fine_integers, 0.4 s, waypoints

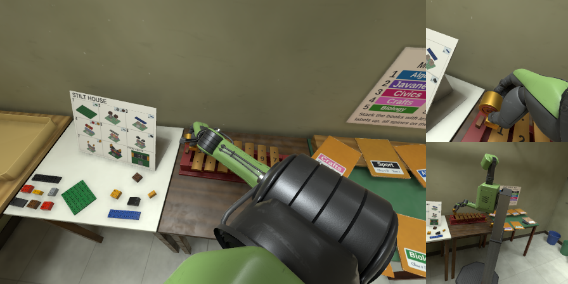R 509 -347 173, 37 15 -91, 65 -75 14, 25, tips 15 26 124, 26 66 125, 8 67 125, -10 43 56. Base. Head -46 53. Camera 102 -53 807, 42 -43 -80, -72 -70 0
50899,-34746,17252,-28603,-11100,-6475,2529,1516,2603,12401,2555,6602,12530,848,6661,12512,-997,4318,5578,0,0,0,-8009,9207

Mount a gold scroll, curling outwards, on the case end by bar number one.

54003,-33079,15236,-28476,-9661,-4799,1151,1974,6895,10308,2098,4570,11826,470,4382,11425,-994,4229,5572,-15,0,-6,-7978,9204
